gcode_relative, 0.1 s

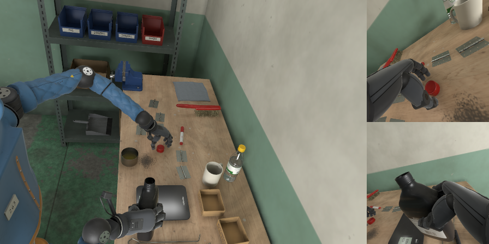R 526 -37 213, 22 74 -64, 97 -21 9, 50, tips 17 12 124, 27 80 124, 6 79 124, -15 79 121. L 622 425 32, 0 0 -100, -94 -34 0, 61, tips 17 -9 124, 27 -88 125, 6 -86 125, -16 -86 121. Camera 441 -541 1028, 21 74 -64, 98 -13 17

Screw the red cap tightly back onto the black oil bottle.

T1 G91 G1 X0.0 Y0.0 Z0.0 A0.0 B0.0 C0.0 S35.3
T2 G91 G1 X0.0 Y-0.2 Z-3.7 A0.0 B0.0 C0.0 S56.1
T2 M100 (middle) 0.0 2.5 0.0
T2 M100 (ring) -0.2 1.6 0.0
